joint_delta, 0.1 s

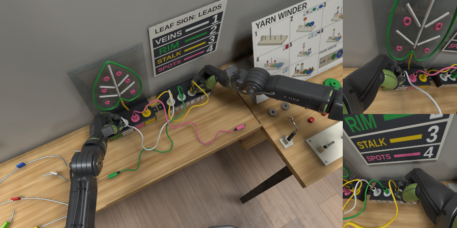R joints 71 38 -89 69 -102 20 -118, 668 -140 66, 13 69 -71, 98 -21 -2, 0, tips 16 37 124, 18 59 126, 7 45 63, -10 43 56, -22 42 51. L joints 49 32 -49 70 61 -36 49, 667 137 63, 16 -69 -70, -98 -21 -1, 1, tips 16 -36 124, 17 -58 125, 7 -45 63, -10 -43 56, -22 -42 51. Torso joints 428. Base. Camera 265 149 858, 40 -19 -90, -45 -89 -1

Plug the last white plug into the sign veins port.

R502505501509491501510500t501499500i501501500m500500500r500500500l500500500 L497505503510496499505499t501501500i501499500m500500500r500500500l500500500
